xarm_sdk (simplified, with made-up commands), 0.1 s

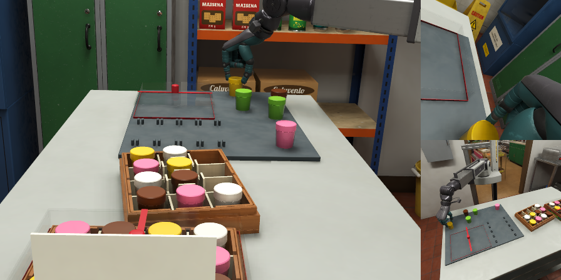R 766 -341 940, 0 0 -100, 87 -50 0, 18, tips 15 19 122, 16 68 123, 7 35 84, -8 31 76, -18 32 68. Base. Camera 669 1034 1240, 11 -94 -33, -99 -12 3
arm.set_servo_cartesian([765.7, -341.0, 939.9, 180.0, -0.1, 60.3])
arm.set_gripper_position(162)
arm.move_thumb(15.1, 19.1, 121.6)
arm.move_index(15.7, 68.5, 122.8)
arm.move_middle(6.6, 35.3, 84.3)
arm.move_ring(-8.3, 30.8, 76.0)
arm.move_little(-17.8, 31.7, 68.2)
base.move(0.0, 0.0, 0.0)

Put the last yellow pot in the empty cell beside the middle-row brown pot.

arm.set_servo_cartesian([765.7, -340.1, 951.8, 180.0, -0.1, 60.3])
arm.set_gripper_position(9)
arm.move_thumb(17.1, 43.1, 115.6)
arm.move_index(17.7, 48.5, 118.8)
arm.move_middle(6.6, 33.3, 80.3)
arm.move_ring(-8.3, 29.8, 72.0)
arm.move_little(-15.8, 30.7, 64.2)
base.move(-0.1, 0.2, 0.0)
